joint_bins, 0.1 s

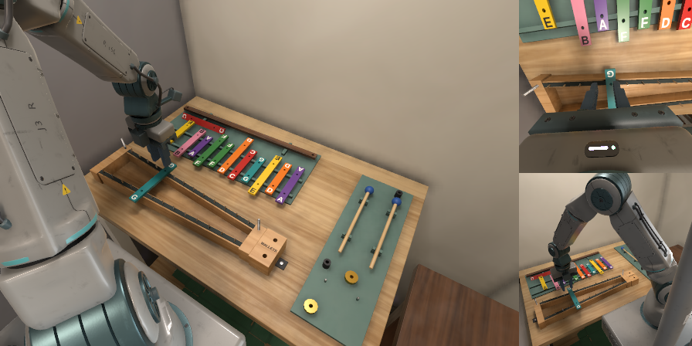R joints -61 29 -25 117 19 38 24, 394 287 903, 0 -1 -100, 0 -100 1, 28. Torso joints 516. Camera 67 -213 1436, 58 36 -73, 53 -85 1

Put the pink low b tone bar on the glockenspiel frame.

136 137 130 111 128 136 124 65 128
